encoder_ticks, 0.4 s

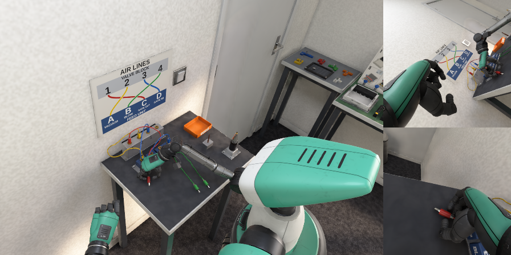R joints 28 14 -11 94 41 -78 -28, 550 -127 7, 3 9 -100, 72 69 8, 13, tips 17 27 107, 17 65 108, 6 43 74, -10 41 66, -21 39 59. L joints 16 26 7 107 102 -65 -78, 513 162 181, 55 -61 -57, -3 67 -74, 22, tips 17 -21 107, 17 -73 107, 6 -44 74, -10 -41 66, -21 -39 60. Torso joints 276. Base. Camera 120 540 1076, 27 -69 -68, -88 -46 11
2367,2207,1925,3119,2519,1158,1732,13,17,27,107,17,65,108,6,43,74,-10,41,66,-21,39,59,2231,2345,2123,3263,3211,1310,1159,22,17,-21,107,17,-73,107,6,-44,74,-10,-41,66,-21,-39,60,276,0,0,2048

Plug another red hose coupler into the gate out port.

2362,2207,1923,3113,2518,1168,1726,4,17,31,107,19,58,108,6,43,74,-10,41,65,-22,39,59,2231,2345,2123,3263,3211,1310,1159,22,17,-21,107,17,-73,108,6,-44,74,-10,-41,66,-21,-39,60,276,0,0,2048
